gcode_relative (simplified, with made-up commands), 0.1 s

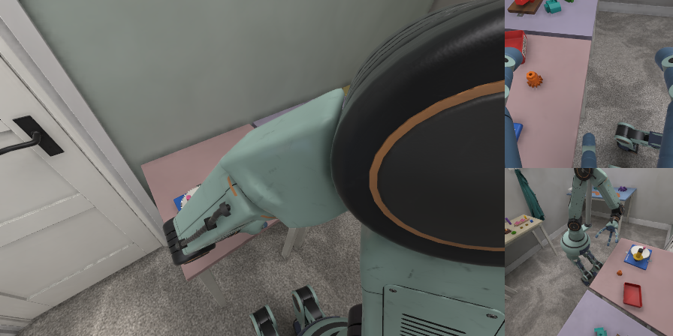R 300 13 170, 27 -84 -47, -90 -5 -42, 142, tips 0 -81 147, 70 40 147, -70 40 147. Base. Head -23 47. Camera 58 179 616, 63 -26 -73, -39 -92 0

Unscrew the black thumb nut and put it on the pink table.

G91 G1 X7.1 Y0.9 Z4.0 A3.8 B-6.1 C-4.3 S123.1
M100 (index) -1.0 -0.6 0.2
M100 (middle) 1.0 -0.6 0.2
